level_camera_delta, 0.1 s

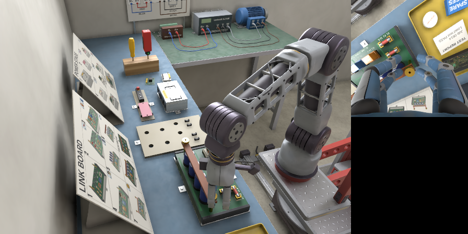R 120 614 434, 7 100 -1, -21 0 -98, 31, tips 18 -24 147, 18 24 147, -18 24 147, -18 -24 147. Base. Camera 715, 0 62 79, 100 0 0

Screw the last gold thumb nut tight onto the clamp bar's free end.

R500500509500441500501t500499500i500501500m500501500r500500500 B500500500
